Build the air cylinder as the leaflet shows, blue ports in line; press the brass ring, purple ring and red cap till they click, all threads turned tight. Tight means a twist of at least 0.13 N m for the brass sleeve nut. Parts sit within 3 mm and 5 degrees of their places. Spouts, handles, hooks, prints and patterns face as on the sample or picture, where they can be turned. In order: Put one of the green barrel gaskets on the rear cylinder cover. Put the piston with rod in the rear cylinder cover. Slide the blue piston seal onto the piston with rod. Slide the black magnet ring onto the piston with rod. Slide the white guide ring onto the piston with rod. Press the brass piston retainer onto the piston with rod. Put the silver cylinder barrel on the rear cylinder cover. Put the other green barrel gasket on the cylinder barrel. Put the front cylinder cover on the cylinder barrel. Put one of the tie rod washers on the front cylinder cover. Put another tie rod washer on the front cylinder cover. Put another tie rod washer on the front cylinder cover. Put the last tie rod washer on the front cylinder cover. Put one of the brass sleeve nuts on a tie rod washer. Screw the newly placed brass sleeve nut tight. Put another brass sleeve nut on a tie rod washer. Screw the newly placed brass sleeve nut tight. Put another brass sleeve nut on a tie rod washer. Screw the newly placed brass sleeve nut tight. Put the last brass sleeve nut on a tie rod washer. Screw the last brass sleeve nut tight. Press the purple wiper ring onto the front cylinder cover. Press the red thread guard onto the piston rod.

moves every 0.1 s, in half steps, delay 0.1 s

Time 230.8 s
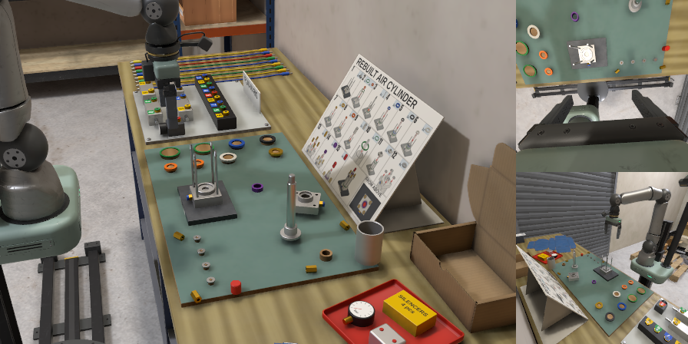C529 R450635547500600500527500404110e362565561

hold
R497508510
R494520528
R491536551
R488550569
R485558579
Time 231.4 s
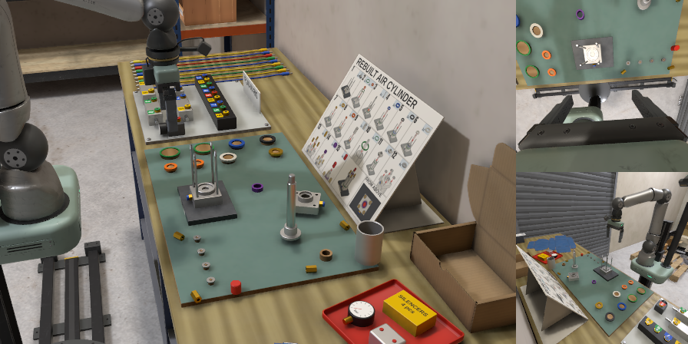C529 R449641555500600500527500404110e360565561

R484560583
R484560583
R484560583
R484560583
R484560583500500500461
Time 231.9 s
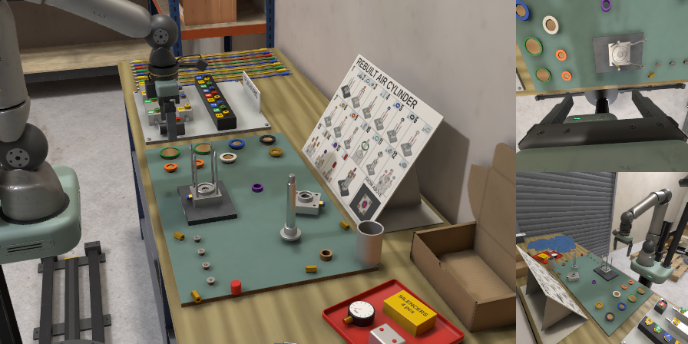C529 R445657578500600500527500404110e362565563

R484560583
R484560583
R484560583
R484560583
R486560585
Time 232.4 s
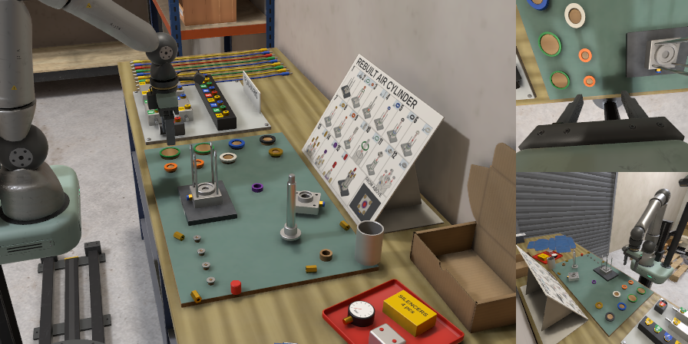C529 R440675602500600499527499404071e371566567

R484560583
R484560583
R485558582
R488550569
R490536550
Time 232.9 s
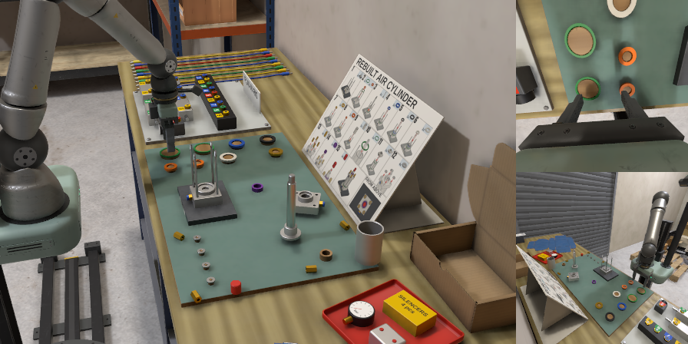C529 R436691625500600499527499404071e387570579

R494520528
R497508510
hold
hold
hold
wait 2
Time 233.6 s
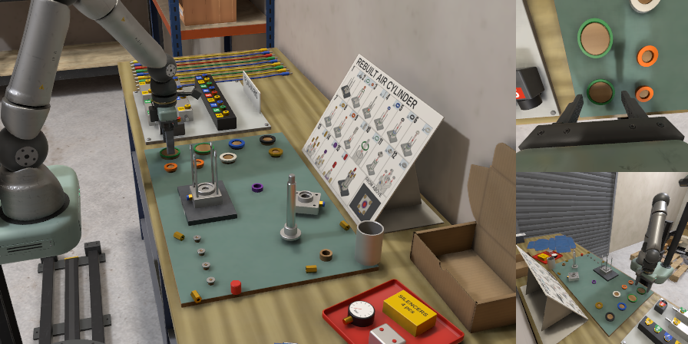C529 R435695630500600500527500404071e391572583

R500514503500504500500
R499530504500506500500
R500532503
R500522500
R500512500
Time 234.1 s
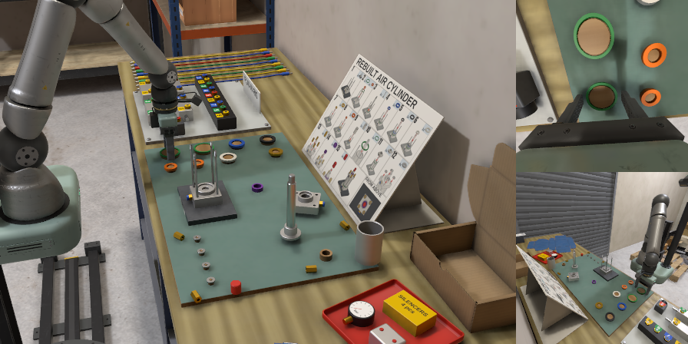C529 R435700630500600499524500403071e394574586

hold
hold
R502500501500502500480
hold
R500500500
hold
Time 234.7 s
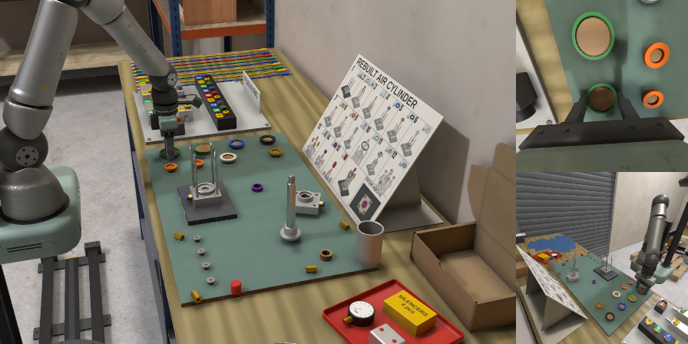C529 R435701631500600500523500403053e395574587

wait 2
R500494500
R500488500
R500480500
R500472500
R500470500
R498482499
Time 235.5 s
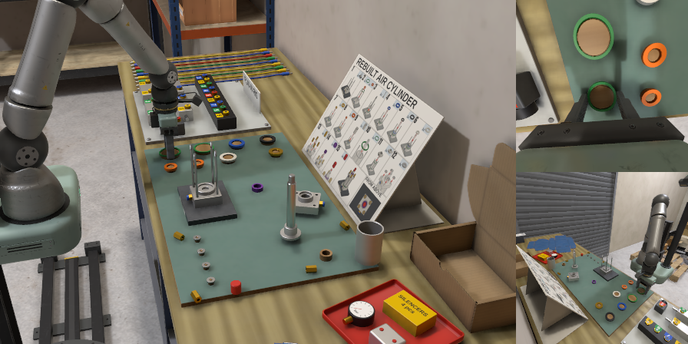C529 R435699631500600500523500403051e393574585

R500496500500498500500
R500500500
hold
hold
R505488486
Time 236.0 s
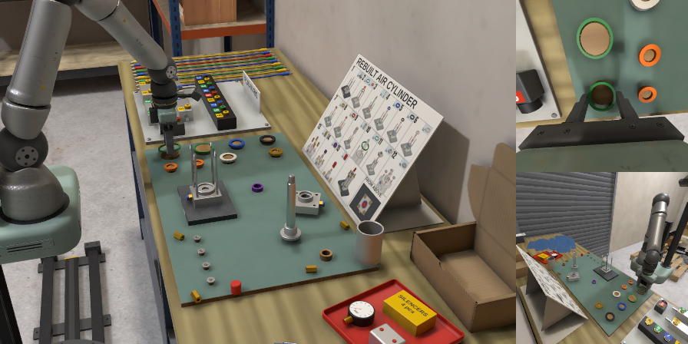C529 R435696631500600500524500403051e392573584

R513472470
R522456451
R531444440
R534438433
R533436430
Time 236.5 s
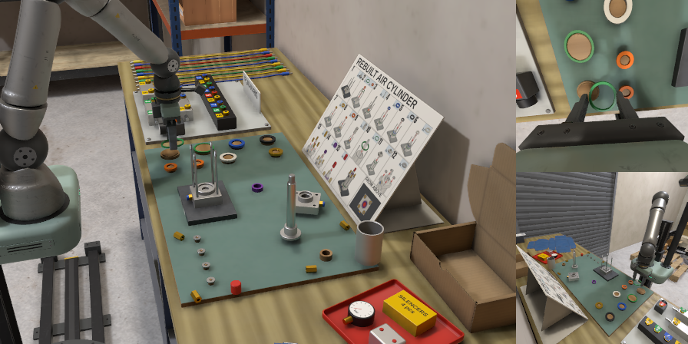C529 R440687621500600500524500403051e386569577

R532436432500498500500
R533436430
R533438430
R533438430
R533440430
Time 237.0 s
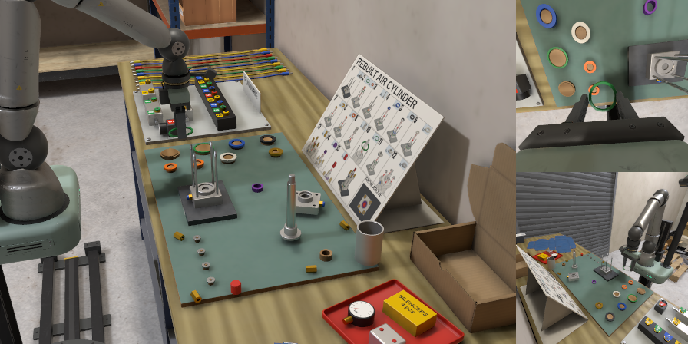C529 R449669601500600501525501403051e376566569

R536444427499498502500
R538460421
R540478418498498499500
R540500418
R538518421
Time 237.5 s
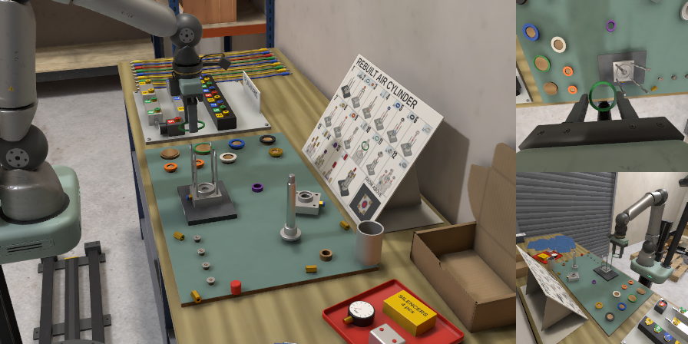C529 R459657580500600500526500404051e375566565

R529526439
R518522461
R510512480
hold
hold
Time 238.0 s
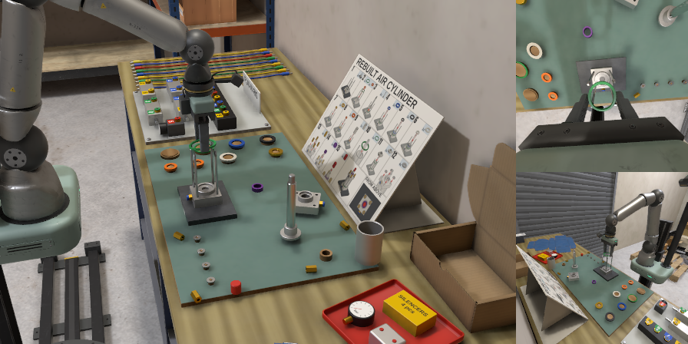C529 R466661565500600500526500404051e382567564

hold
hold
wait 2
R500508500
R500520500
R500534500
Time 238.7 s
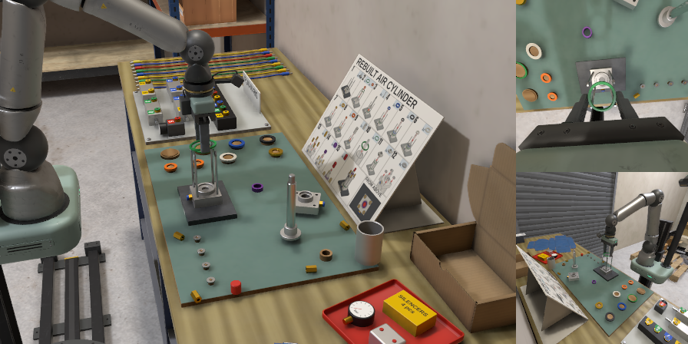C529 R466662565500600500526500404051e382567564

R500544500
R500548500
R500548500
R500544500
R500540500
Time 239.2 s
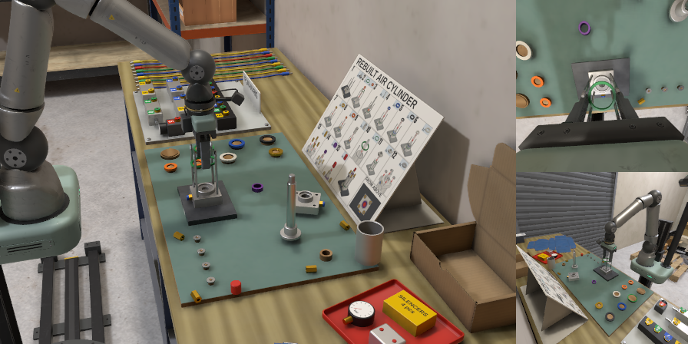C529 R466674565500600500526500404051e388569564

R500530500
R500524500
R500520500
R500518500
R500510500
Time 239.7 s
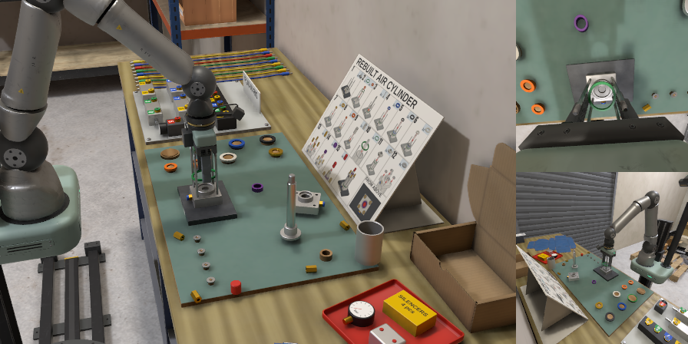C529 R466682565500600500526500404051e392570565

hold
hold
R500500500500500500513
hold
hold
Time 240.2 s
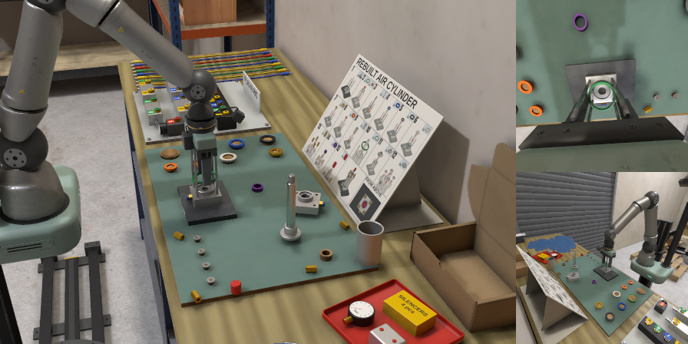C529 R466684565500600500526500404064e393571565

hold
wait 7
R500500500500500500512
hold
hold
hold
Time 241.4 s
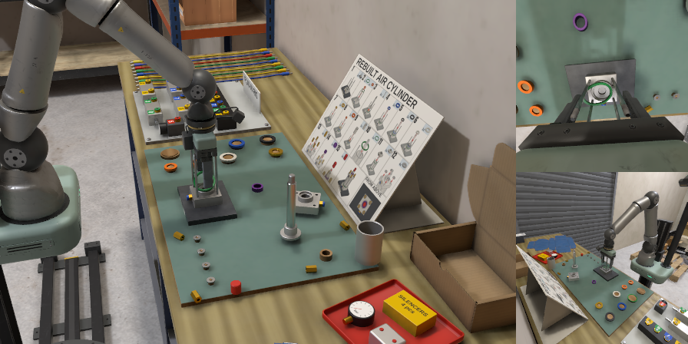C529 R466684565500600500526500404076e393571565

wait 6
R501500496
R502500491
R503500490
R503500490
R503500490
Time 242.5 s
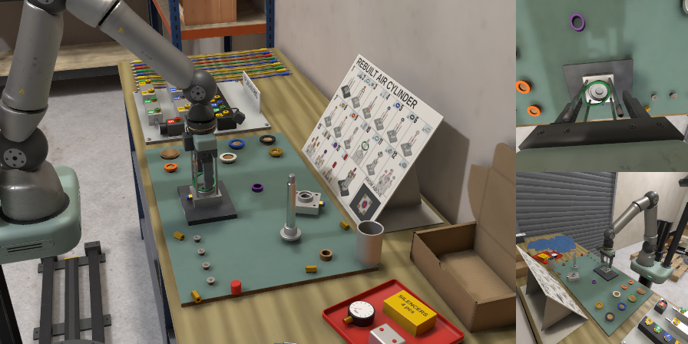C529 R466684564500600500526500404076e393571564

R504500491
R502500494
hold
hold
hold
